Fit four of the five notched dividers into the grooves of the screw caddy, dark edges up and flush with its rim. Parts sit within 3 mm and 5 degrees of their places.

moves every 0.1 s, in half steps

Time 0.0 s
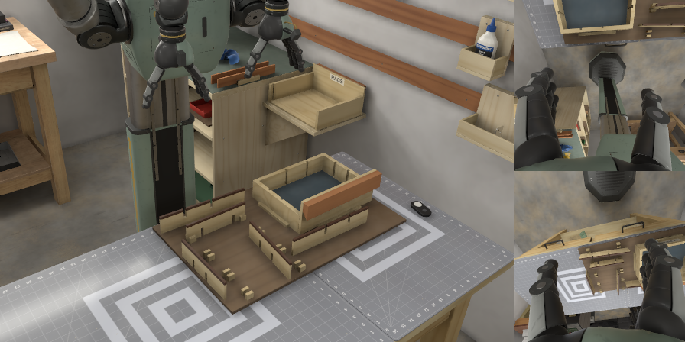C533 R457650562500600500587499549126t500425645i523574647m500574647r477574647e382563558 L517643596500600499413500451126t500576645i523426647m500426647r477426647e555560663

R499498501 L499498501
Li500498499r500498499
Li500490495r500490495
L498500504i500486493r500486493
Li500480489r500480489
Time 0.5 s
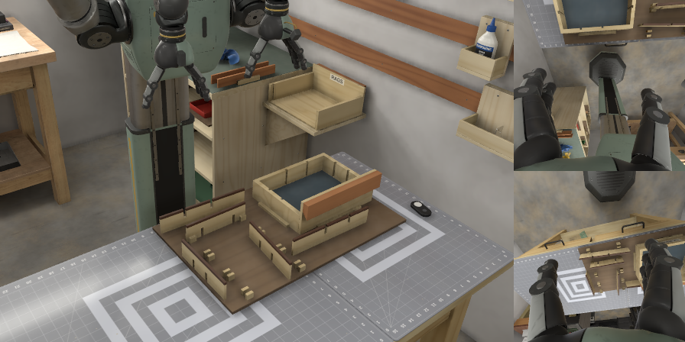C533 R457650561500600500587499549126t500425645i523574647m500574647r477574647e382563558 L517643596500600499413500451126t500576645i523415641m500426647r477415641e555560663

Li500485491r500485491
Li500487491r500487491
Li500491493r500491493
hold
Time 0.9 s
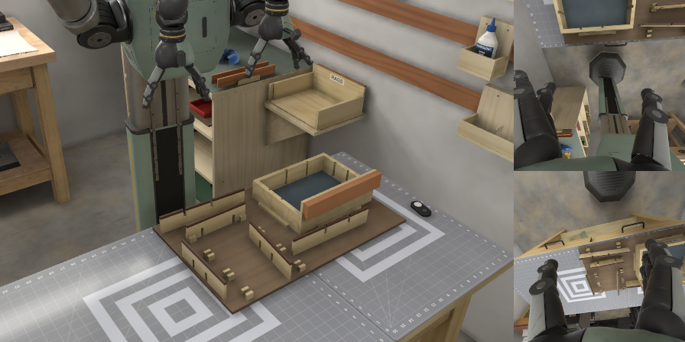C533 R457650561500600500587499549126t500425645i523574647m500574647r477574647e382563558 L517643596500600499413500451126t500576645i523398630m500426647r477398630e555560663

hold
R496500501 Lt500496500m500504500
R489500497 L499500501t500493500m500507500
R469500488 L499504501t500490500m500510500
R448498474 L497508503t500489500m500510500
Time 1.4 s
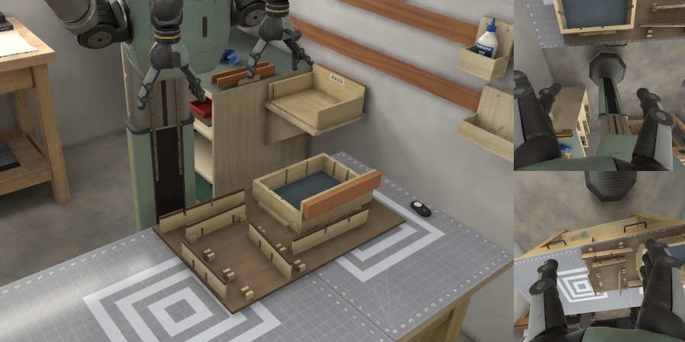C533 R453650559500600500587500549126t500425645i523574647m500574647r477574647e379564558 L517644596500600499413500451114t500567645i523398630m500435647r477398630e555560662

R432498465 L496510501t500491500m500510500
R422498461e430520508 L496510501t500492500m500510500
R418500459e432522512 L497512503t500494500m500511500
R419500458e435526509 L500512503t500494499m500511499
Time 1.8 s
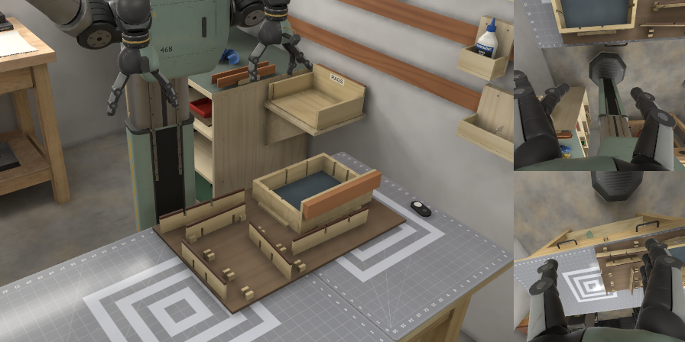C533 R436650550501600501587499549126t500425645i523574647m500574647r477574647e363569560 L517646596500600499413500451092t500558646i523398630m500448647r477398630e556561662

R425498461e443528510 L500512503t500494499m500511500
R432498465e452526510 L500512503t500493499m500511500
R448500474e467520506 L500508503t500492499m500511500
R469498485 L500504503t500491500m500512500
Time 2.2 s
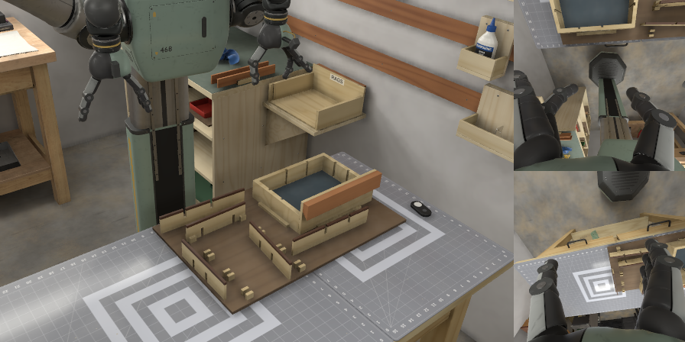C533 R423650543501600501587499549126t500425645i523574647m500574647r477574647e351575562 L517648596500600499413500451071t500550645i523398630m500461647r477398630e556562661

R486498494 Lt500491500m500512500
Lt500491500m500512500
Lt500491500m500511500
Lt500491500m500505500
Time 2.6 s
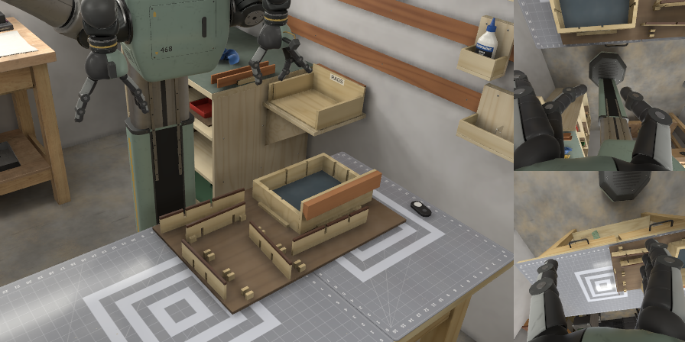C533 R422650542501600500587499549126t500425645i523574647m500574647r477574647e350576562 L517649596500600499413500451048t500541645i523398630m500475647r477398630e556562660

Lt500490500m500504500
Lt500489500
Lt500488500m500502500
R500496506 L500498506t500498500i500499499m500505499r500499499
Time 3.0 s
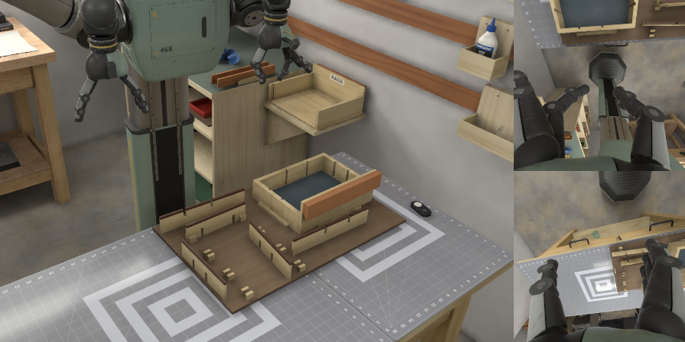C533 R422650542501600500587499549126t500425645i523574647m500574647r477574647e350576562 L517649596500600499413500451034t500529645i523398630m500477647r477398630e556562660

Lt500492498i500501501m500516495r500501501
Lt500498500i500499499m500499500r500499499
Lt500495500m500495501
L500498503
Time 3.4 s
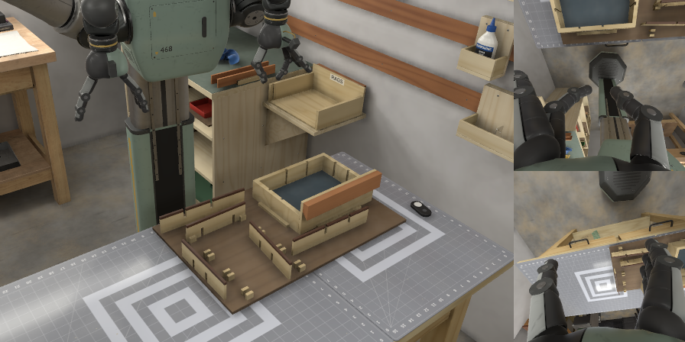C533 R422650542501600500587499549126t500425645i523574647m500574647r477574647e350576562 L517649596500600499413500451028t500525645i523399631m500480646r477399631e556562661

Li500498498r500498498 B501500500
B508497498
B520492495
B532487491
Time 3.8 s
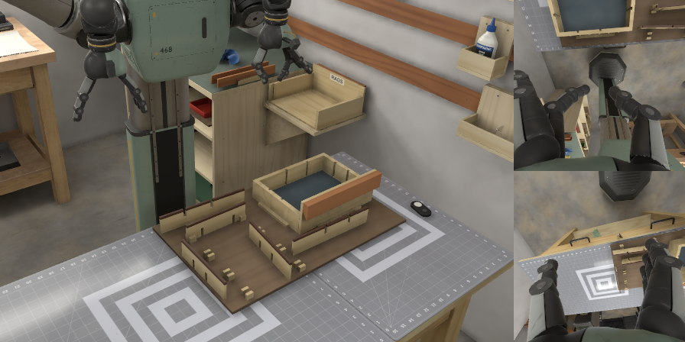C533 R422649539501600499588500548126t500425645i523574647m500574647r477574647e350576559 L517648592500600498412500452028t500524645i523399631m500478646r477399631e557562656

B540483489
B545481488
B544482489
B539484489
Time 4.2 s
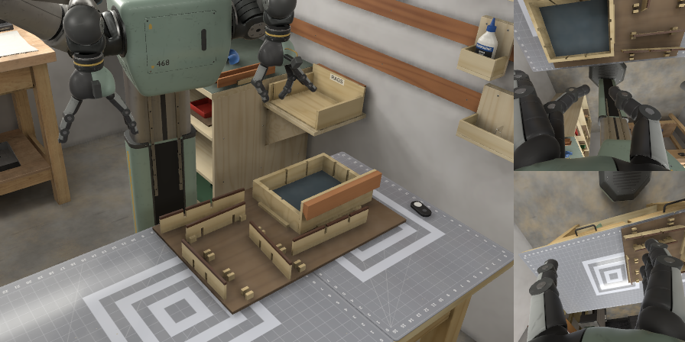C533 R420651515501600501589499545126t500425645i523574647m500574647r477574647e349576542 L517649565500600500411500455028t500524645i523399631m500478646r477399631e559562632

B531487491
B519492495
hold
hold
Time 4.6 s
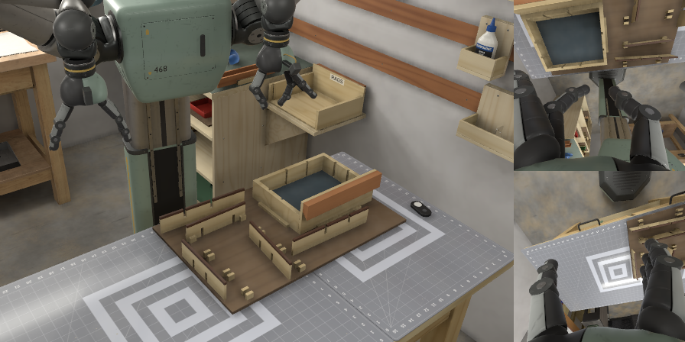C533 R418650509501600500590499544126t500425645i523574647m500574647r477574647e347576534 L516649558500600500410500456028t500524645i523399631m500478646r477399631e560562621

hold
hold
hold
hold
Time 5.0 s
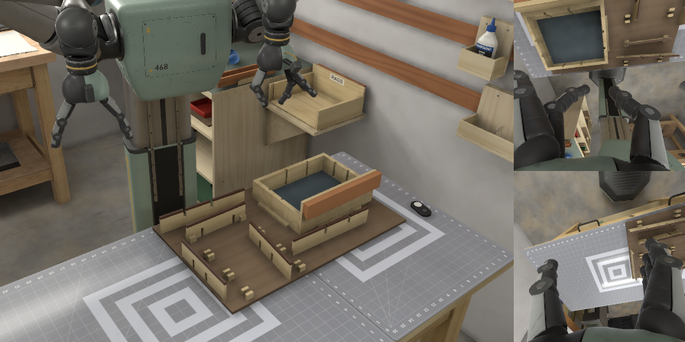C533 R419650510501600500590499544126t500425645i523574647m500574647r477574647e348576534 L516649558500600499410500456028t500524645i523399631m500478646r477399631e560562620

hold
hold
hold
hold
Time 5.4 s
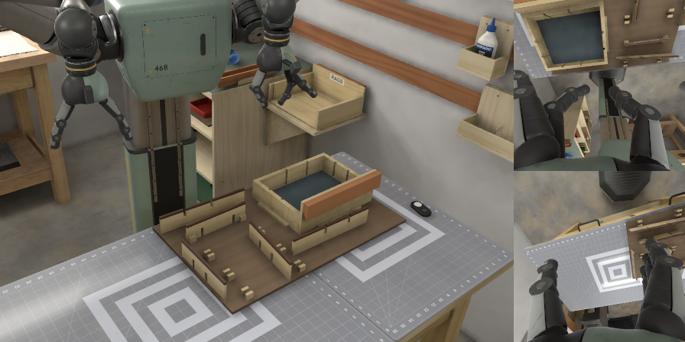C533 R418650510501600500590499544126t500425645i523574647m500574647r477574647e348576534 L516648558500600499410500456028t500524645i523399631m500478646r477399631e560562620

L497506500500504500500
L492516494500510500500
L478536488501524499500
L461554482500538497500
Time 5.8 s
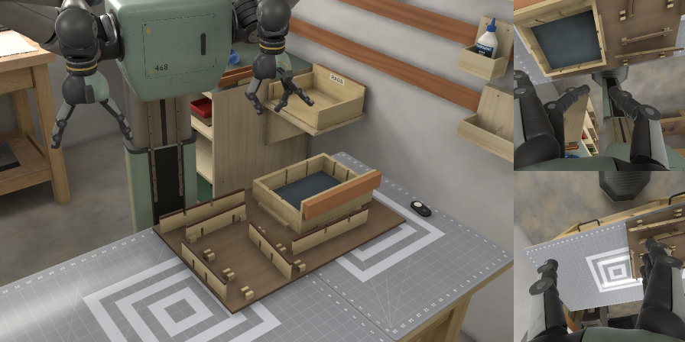C533 R419650510501600500590499544126t500425645i523574647m500574647r477574647e348576534 L513654556501600500405501468028t500524645i523399631m500478646r477399631e559562616

L446566474500552497500
L436574470500564497500
L432578465499568496500e443512405
L432578465499568496500e436514409
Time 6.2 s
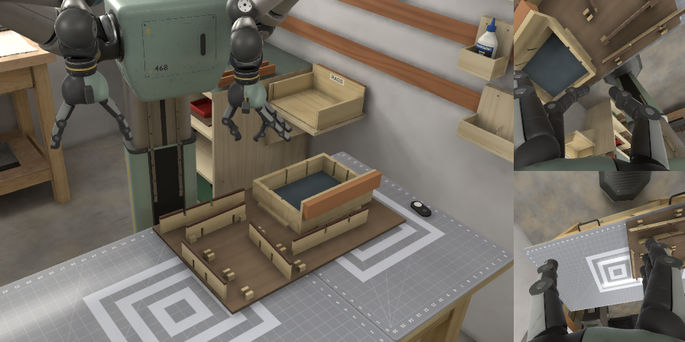C533 R419650510501600500590500544126t500425645i523574647m500574647r477574647e348576534 L499671549505600499401505515028t500524645i523399631m500478646r477399631e549565597

L432576468497570497500e433522412
L434576468497568497500
L436578467496568498500
L437576468496566498500
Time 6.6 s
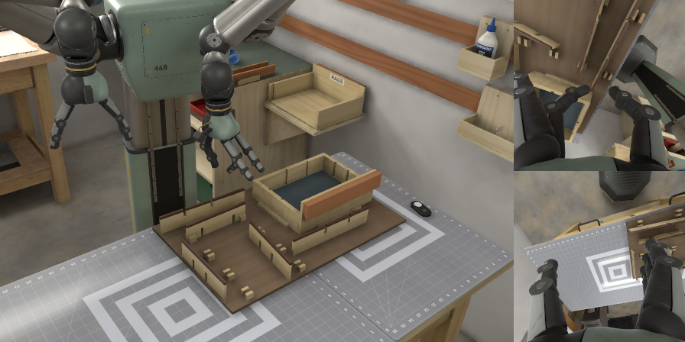C533 R418650510501600500590499544126t500425645i523574647m500574647r477574647e348576534 L484688541506600496422508562028t500524645i523399631m500478646r477399631e534571578

L447570473496558498500
L458560479496546498500
L472542488494530500500
L487522495497514500500
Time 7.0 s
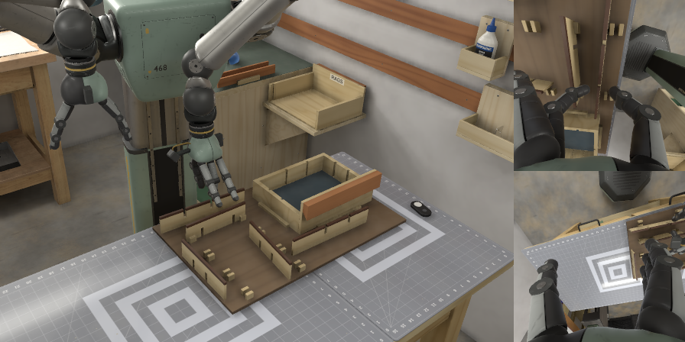C533 R418650510501600500590499544126t500425645i523574647m500574647r477574647e348576534 L476700536506599492444510582028t500524645i523399631m500478646r477399631e523578568

L497506500499506501500
hold
hold
hold
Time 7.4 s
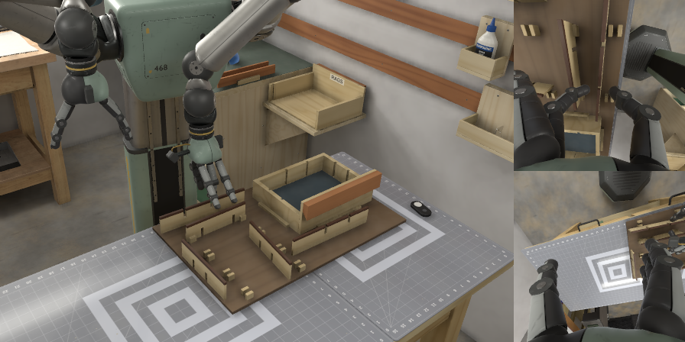C533 R419650510501600500590499544126t500425645i523574647m500574647r477574647e348576534 L476700536505600492445510583028t500524645i523399631m500478646r477399631e523579568

hold
L497512497499498499500t500497500i500498498m500503500r500498498
L495524491496498498500t500496500m500504500
L497528494t500496500
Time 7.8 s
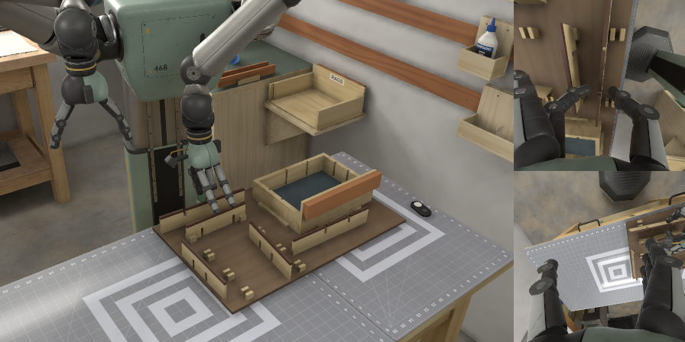C533 R418650510501600500590499544126t500425645i523574647m500574647r477574647e348576534 L475704534506599490445512582023t500521645i523400631m500481646r477400631e521581566

L500526500t500496500m500504500
L501526501t500496500m500504500
L501522504t500496500m500504500e492512491
L501512504t500496500m500504500
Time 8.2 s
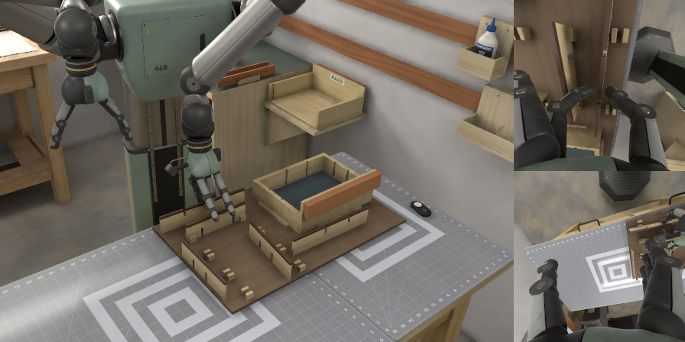C533 R419650510501600500590499544126t500425645i523574647m500574647r477574647e348576534 L475709534506599490444512582014t500517645i523400632m500485646r477400631e520585564

L500504503t500496500m500504500
L500502503t500496500m500504500
Lt500496500m500504500
Lt500496500m500504500
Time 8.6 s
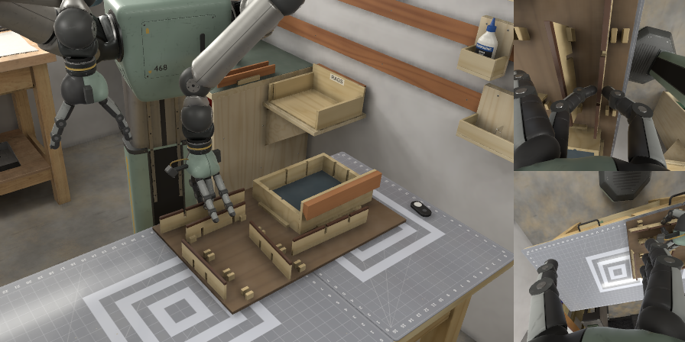C533 R418650510501600500590499544126t500425645i523574647m500574647r477574647e348576534 L475710534506599490444512582006t500513645i523400632m500489646r477400631e519585563

Lt500496500m500504500
Lt500498500m500505500
Lt500493497i500499499m500511495r500499499
Lt500485493i500501501m500523487r500502501
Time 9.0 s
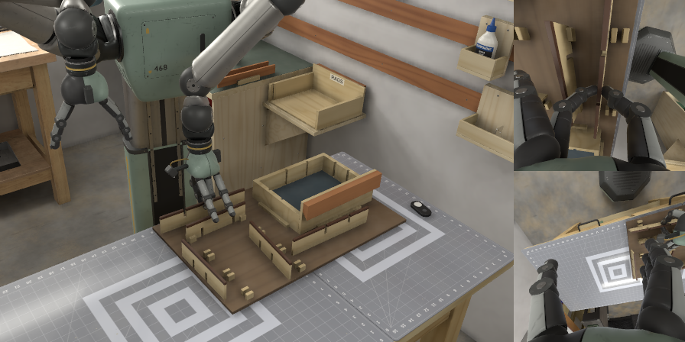C533 R418650510501600500590499544126t500425645i523574647m500574647r477574647e348576534 L475710534506599490444512582001t500511645i523401632m500492646r477401632e519585563

Lt500479488i500505504m500531479r500505504
L500496503i500506505r500506504
L500488503t500479489i500507505m500531481r500504503
L503478503t500479489i500506504r500503502
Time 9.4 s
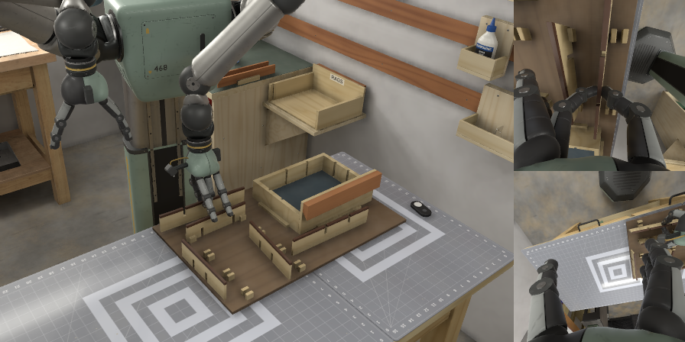C533 R418650510501600500590499544126t500425645i523574647m500574647r477574647e348576534 L475708534506599490444512582000t500510644i523408638m500493646r477410640e519584564

L507456504500496500500i500505503
L511436506500486500500i500506503
L528426509500466500500i500506504r500499499
L548424516500444500500i500507504
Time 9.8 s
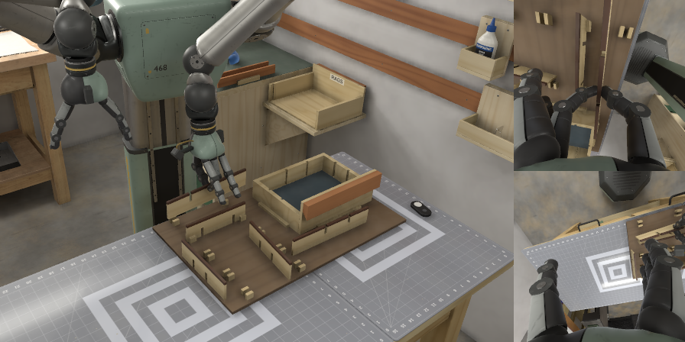C533 R418650510501600500590499544126t500425645i523574647m500574647r477574647e348576534 L479695535508599491430512571000t500510644i523414642m500493646r477414642e524577569

L566424520500424500500
L574430523501410501500i500502501
L580450526501402501500i500502501e561484547
L580470526500400500500
